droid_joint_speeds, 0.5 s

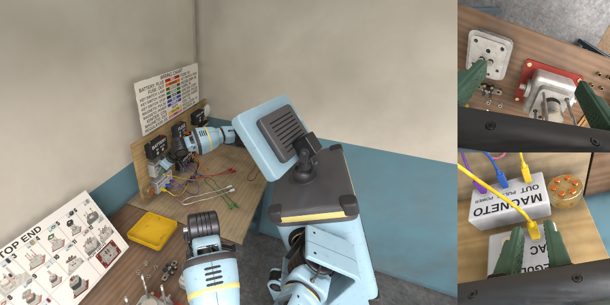R joints 134 12 -118 55 92 -58 52, 756 -148 164, 54 -5 -84, 10 99 0, 26. L joints 129 75 -73 130 113 -110 60, 340 336 229, 0 0 -100, -1 100 0, 110. Torso joints 411. Base. Camera 194 680 870, 22 -83 -52, -96 -28 4

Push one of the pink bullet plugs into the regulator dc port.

[0.09, -0.05, 0.05, -0.15, 0.29, -0.28, -0.24, 0.75, 0.00, 0.00, 0.00, 0.00, 0.00, 0.00, 0.00, 0.00, -0.001, 0.000, 0.000, 0.000]
